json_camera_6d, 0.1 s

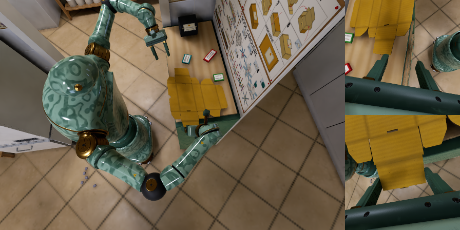R 99 67 854, -26 -4 97, 97 -3 26, 88. L -56 -330 914, 33 75 58, -94 19 29, 59. Base. Camera 911, -7 -35 -93
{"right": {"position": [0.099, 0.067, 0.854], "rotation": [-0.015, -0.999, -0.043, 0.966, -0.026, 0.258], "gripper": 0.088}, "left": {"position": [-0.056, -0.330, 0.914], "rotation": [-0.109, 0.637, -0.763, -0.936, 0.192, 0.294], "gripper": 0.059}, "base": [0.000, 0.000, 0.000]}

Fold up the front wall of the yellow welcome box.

{"right": {"position": [0.102, 0.056, 0.827], "rotation": [0.033, -0.999, -0.023, 0.930, 0.022, 0.368], "gripper": 0.078}, "left": {"position": [-0.038, -0.305, 0.909], "rotation": [-0.258, 0.585, -0.769, -0.840, 0.257, 0.477], "gripper": 0.059}, "base": [0.000, 0.000, 0.000]}
